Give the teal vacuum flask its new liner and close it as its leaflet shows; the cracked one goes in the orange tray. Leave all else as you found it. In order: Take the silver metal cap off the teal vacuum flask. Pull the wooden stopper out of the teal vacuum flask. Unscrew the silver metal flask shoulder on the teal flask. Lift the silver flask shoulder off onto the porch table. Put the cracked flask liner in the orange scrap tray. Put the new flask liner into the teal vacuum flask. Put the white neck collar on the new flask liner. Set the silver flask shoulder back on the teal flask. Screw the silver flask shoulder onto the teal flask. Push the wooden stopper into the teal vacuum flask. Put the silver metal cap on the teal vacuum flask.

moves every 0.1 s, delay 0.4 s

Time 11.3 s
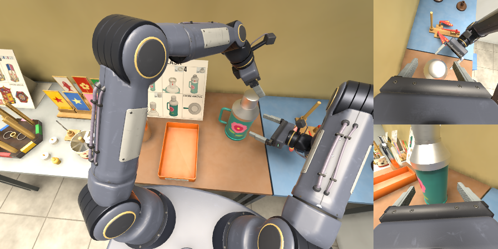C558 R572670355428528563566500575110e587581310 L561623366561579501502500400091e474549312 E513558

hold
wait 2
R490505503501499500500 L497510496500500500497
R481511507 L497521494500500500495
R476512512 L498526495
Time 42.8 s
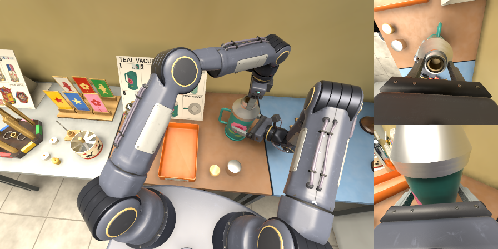C558 R556678366427527563565500576103e580586316 L558644364500600500549500587062e489573328 E513558

L499499499
L499499500501500500490
L499499500501486500490
L499499500501463500490
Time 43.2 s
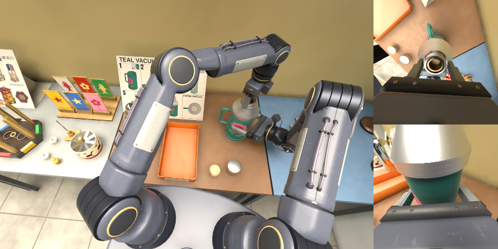C558 R556677366427527563566500576103e580586316 L558644364500600500567501575056e488575329 E513558

L499499500500446499500
L499499500500441500500
L499499500501440500500
L499499499501441500500
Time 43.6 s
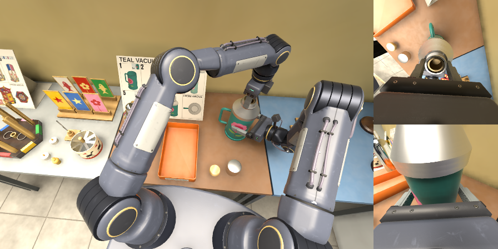C558 R556677366427527563566500576103e580586316 L558644364500600500555500584053e488574329 E513558

L499499499500439500500
L499499499500440500500
L499499499500441500500e505498495
L500499499500440500500
